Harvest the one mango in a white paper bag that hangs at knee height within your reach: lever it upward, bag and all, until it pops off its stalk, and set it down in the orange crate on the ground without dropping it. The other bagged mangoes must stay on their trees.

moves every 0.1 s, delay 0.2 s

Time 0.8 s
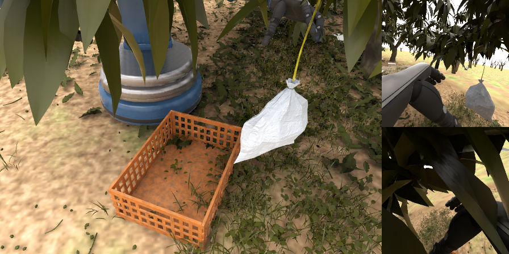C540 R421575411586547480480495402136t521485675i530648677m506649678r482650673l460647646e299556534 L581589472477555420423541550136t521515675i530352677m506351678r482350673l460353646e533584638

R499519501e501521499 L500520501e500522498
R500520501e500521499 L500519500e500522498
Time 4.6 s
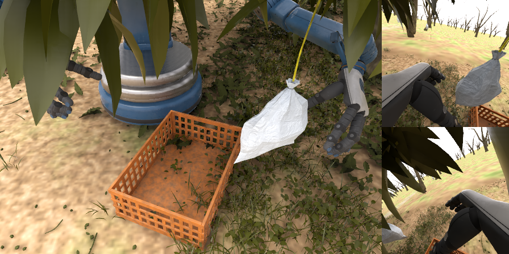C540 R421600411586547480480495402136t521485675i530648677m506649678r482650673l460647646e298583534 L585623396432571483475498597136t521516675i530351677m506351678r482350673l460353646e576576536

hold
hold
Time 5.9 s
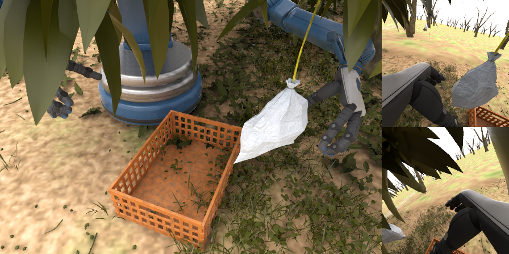C540 R421600411586547480480495402136t521485675i530648677m506649678r482650673l460647646e298583534 L579621394432571482474499596133t522512676i530361680m506355678r482355673l460356648e575578537

L460486495499500501500t500495500m500505500r500505500l500505502
L466487497499500501500t500496500m500505500r500505500l500504502
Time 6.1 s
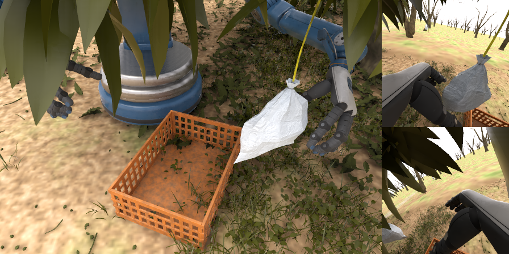C540 R421600411586547480480495402136t521485675i530648677m506649678r482650673l460647646e298583534 L570619392431570481473499596125t522508677i529364680m506358678r482358673l460358649e573581538

L474491499t500495500m500505500r500505500l500501500
L484493499t500495500i500490497m500505500r500505500l500498499
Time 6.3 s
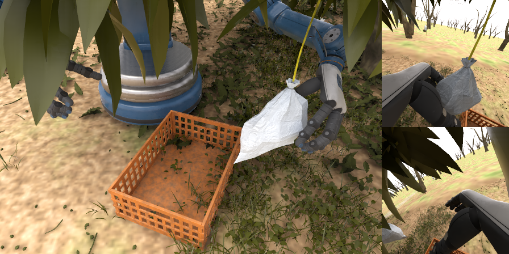C540 R421600411586547480480495402136t521485675i530648677m506649678r482650673l460647646e298583534 L562616391431570481473500596121t522505677i529364680m506361678r482361673l460361650e572583539

L490494499t500495500m500505500r500505500l500501501
L495497500t499495500m500505500r500505500l500502501
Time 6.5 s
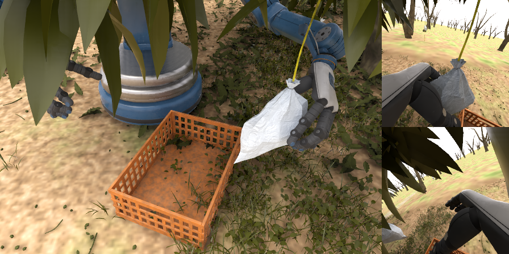C540 R421600411586547480480495402136t521485675i530648677m506649678r482650673l460647646e298583534 L559615391431570481473500596116t522501677i529363680m506364678r482364673l461364651e571584540

Lt499495500m500505500r500505500l500505502
Lt500495500m500505500r500505500l500502501
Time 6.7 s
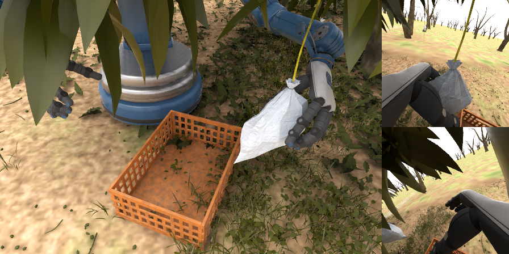C540 R421600411586547480480495402136t521485675i530648677m506649678r482650673l460647646e298583534 L558614391431570481473500596114t522499677i529359679m506367678r482367673l461363651e571584540

Lt500496500m500505500r500505500l500502501
Lt500496500m500505500r500505500l500502501
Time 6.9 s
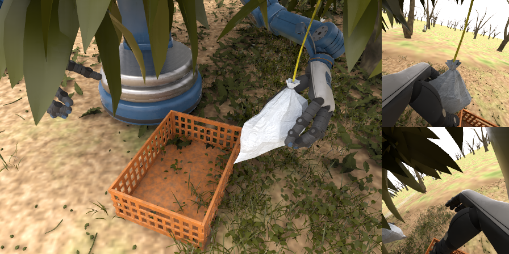C540 R421600411586547480480495402136t521485675i530648677m506649678r482650673l460647646e298583534 L557614391431570481473500596109t521496677i529359679m506371678r482370673l461367653e571584540

Lt500496500m500505500r500505500l500504501
Lt500496500m500505500r500505500l500504502
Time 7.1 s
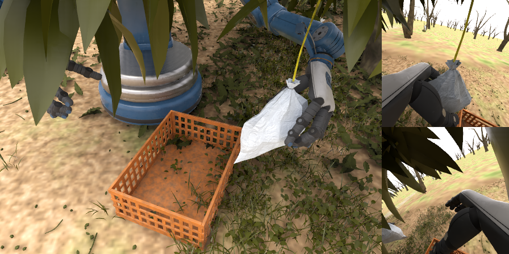C540 R421600411586547480480495402136t521485675i530648677m506649678r482650673l460647646e298583534 L557614391431569481473500596106t521493677i529359679m506374678r483374672l461367653e571584540

Lt500496500m500505500r500505500
Lt500496500m500505500r500505500l500504501
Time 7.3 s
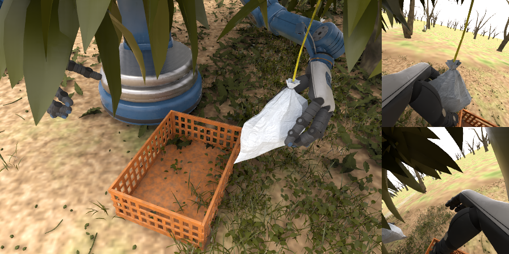C540 R421600411586547480480495402136t521485675i530648677m506649678r482650673l460647646e298583534 L557614391431569481473500596102t521491677i529359679m506377678r483377672l461370654e571584540

Lt500496500m500505500r500505500l500507501
L499498501t500496500m500505500r500505500l500507501
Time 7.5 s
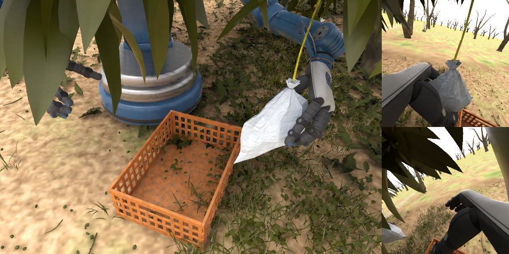C540 R421600411586547480480495402136t521485675i530648677m506649678r482650673l460647646e298583534 L557614391431569481473500596098t521489677i529359679m506380678r483380672l461372654e571584540

Lt500496500m500499500r500505500l500505500
Lt500496500m500499500r500505500l500504500
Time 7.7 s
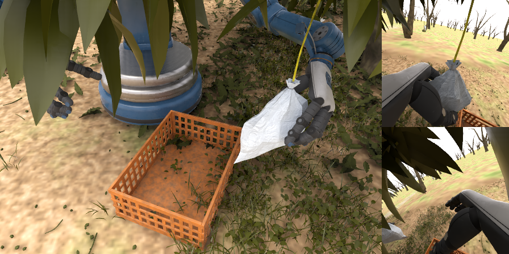C540 R421600411586547480480495402136t521485675i530648677m506649678r482650673l460647646e298583534 L557614391431569481473500596095t521486677i529359679m506381678r483383672l461378655e571584540

Lt500501500m500501500r500499500l500502500
Lt500492500i501500500m500505500r500486500l500489499
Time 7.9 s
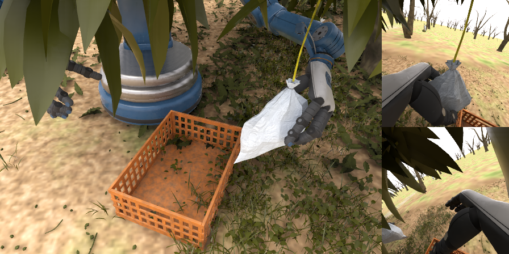C540 R421600411586547480480495402136t521485675i530648677m506649678r482650673l460647646e298583534 L557614391431569481473500596094t521485677i529359679m506380678r483386673l461381655e571584540

Lt501481498i500505501m500508499
Lt502473496i500509502m500509498
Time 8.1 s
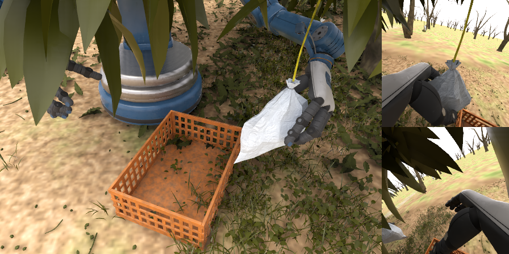C540 R421600411586547480480495402136t521485675i530648677m506649678r482650673l460647646e298583534 L557614391431569481473500596093t521485677i529359679m506381678r483382673l461378655e571584540

L500498500t501474497
Lt501474496i500503500m500512498r500502500l500501500
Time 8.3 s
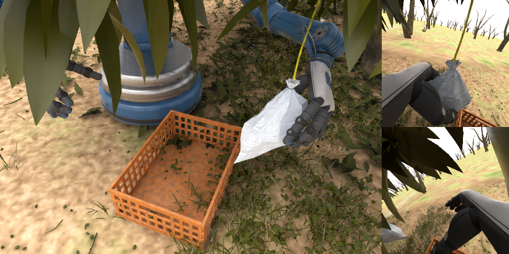C540 R421600411586547480480495402136t521485675i530648677m506649678r482650673l460647646e298583534 L557614391431569481473500596085t522481676i529368681m506381678r483373673l461371654e571584540

hold
L501498499t501476497
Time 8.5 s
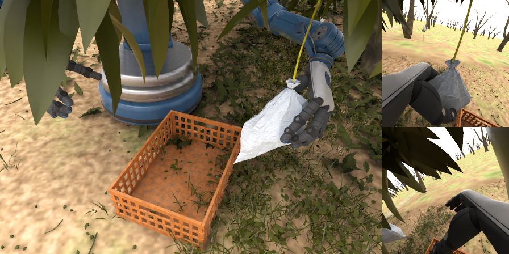C540 R421600411586547480480495402136t521485675i530648677m506649678r482650673l460647646e298583534 L557614391431569481474500596082t521480676i529373682m505381678r483373673l461373655e571584540

L501498500501500500500
L500498501503500501500t501476497
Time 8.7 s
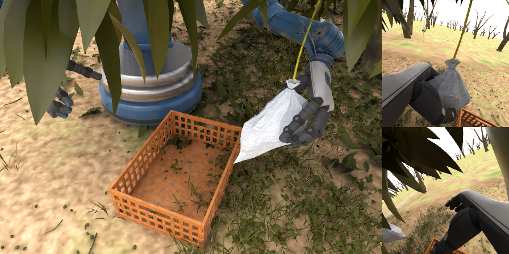C540 R421600411586547480480495402136t521485675i530648677m506649678r482650673l460647646e298583534 L557614391431569481474500596080t521480676i529376683m505381678r483374673l462377656e571584540

L499497504505500502500t501476496i500496498m501513498r500501500l499496499
L499497507508500502500t502476496i500497498
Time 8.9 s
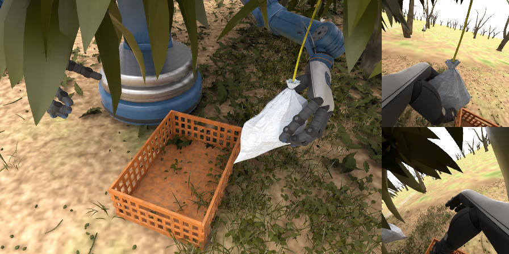C540 R421600411586547480480495402136t521485675i530648677m506649678r482650673l460647646e298583534 L557614391430569482474498596078t521478677i529376683m505381678r483375673l462377656e571583539

L498497510512500502500t503479496i500499498m501516498r500502500
L497497514515500503500t502482497i500503499m500519498
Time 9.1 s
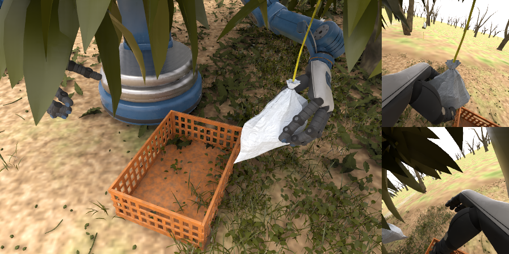C540 R421600411586547480480495402136t521485675i530648677m506649678r482650673l460647646e298583534 L557614392429569485474493596077t521474676i529373682m506377678r483375673l462375655e572582539

R499498501 L496496517518500504500m500523498
L495495518519500505500t501483497i500504500m500521498r500504500l500501500
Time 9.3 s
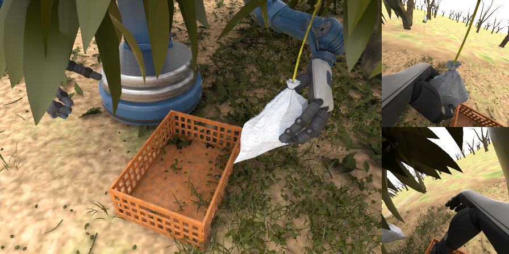C540 R421600411586547480480495402136t521485675i530648677m506649678r482650673l460647646e298583534 L556613394428568492474484595076t522469675i530369680m506373679r483376673l461373655e573580537

L498489515518500504500t501478496m501516498l500502500
L497492515518501504500i500499500m501516498r500504500
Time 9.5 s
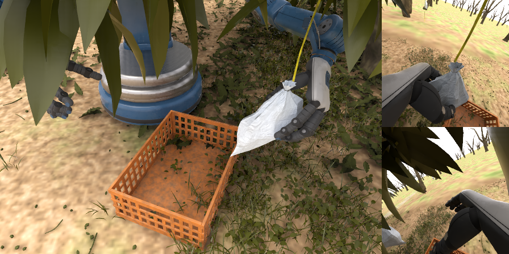C540 R421600411586547480480495402136t521485675i530648677m506649678r482650673l460647646e298583534 L555613399425566501474470592075t522472676i529373681m505377679r483377673l461374655e574578536

L497491514518501504500i500501500m501517498r500504500
R500499501 L497490514518500504500
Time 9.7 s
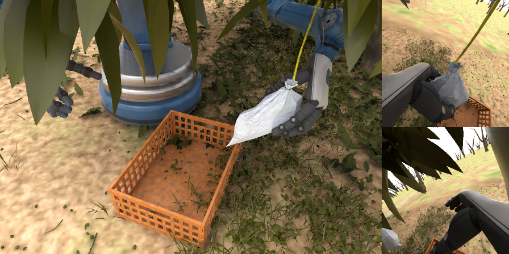C540 R421600411586547480480495402136t521485675i530648677m506649678r482650673l460647646e298583534 L554612403423563509475457587075t523470676i530372680m505376679r483379673l461375655e575575533

R500499501 L497489514518500504500t500480496i500503500r500501500l500501500
L497490513516501504500
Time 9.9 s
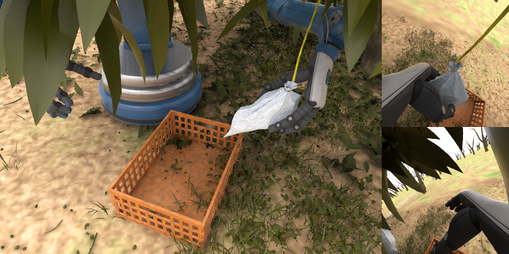C540 R421600411586547480480495402136t521485675i530648677m506649678r482650673l460647646e298583534 L553610406420558517477445580075t523470676i529372680m504376679r483380673l461375655e575572530

L498491509512501503500
L499493506508501502500t499480495m502519497
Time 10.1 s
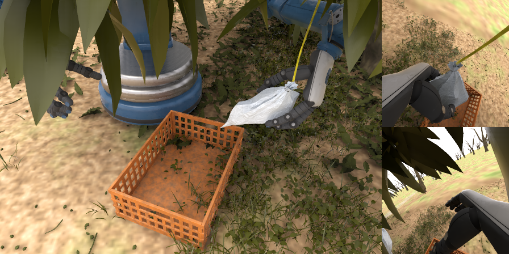C540 R421600411586547480480495402136t521485675i530648677m506649678r482650673l460647646e298583534 L552608409418552524479435573074t523470676i529372680m504376679r483380673l461376655e574569527

L499495504
hold
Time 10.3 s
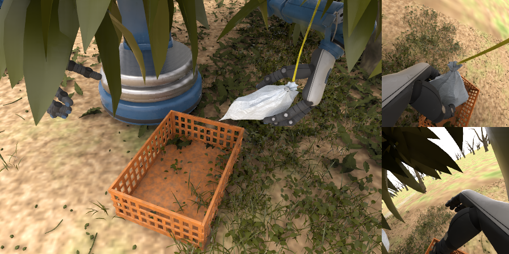C540 R421600411586547480480495402136t521485675i530648677m506649678r482650673l460647646e298583534 L552607411417549527481430568074t523469676i529372680m505376679r483380673l461377655e574567525

hold
hold
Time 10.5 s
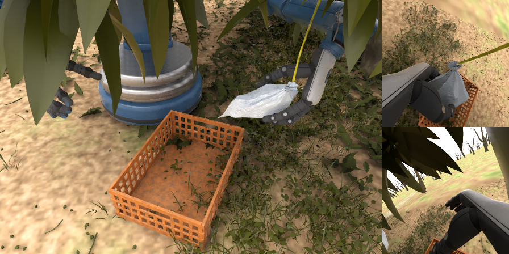C540 R421600411586547480480495402136t521485675i530648677m506649678r482650673l460647646e298583534 L552607411417549528481429568074t523469676i530372680m505376679r483380673l461377655e574567525

L495499503501498500500t498481496
L488500506502495499500e503507509
L479503511504491499500
